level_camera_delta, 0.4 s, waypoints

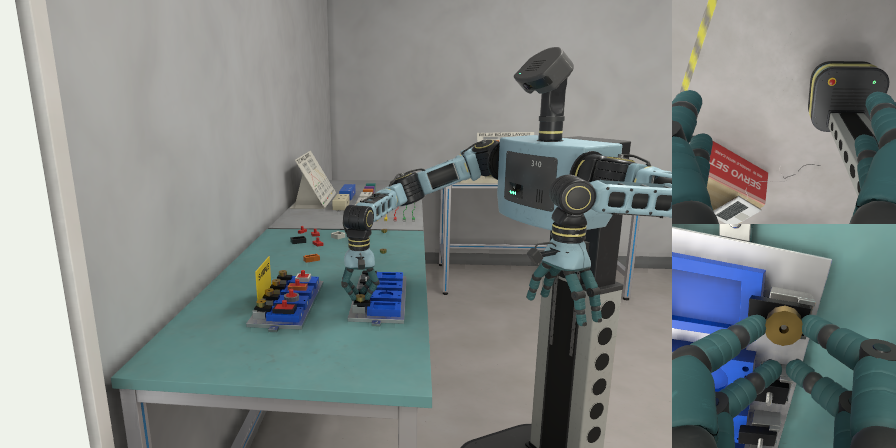R 53 561 1382, 0 100 0, -100 0 -4, 22, tips 19 -19 131, 19 19 131, -19 9 128, -19 -10 128. L 434 422 955, 0 100 0, -37 0 93, 112, tips 19 66 131, 19 -66 131, -19 -66 131, -19 66 131. Base. Camera 621, -1 25 97, 100 3 0

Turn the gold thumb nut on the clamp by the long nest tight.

R517500490500631500485t500508498i500486495m500498498r500502499 L500500500500500500500 B500500500
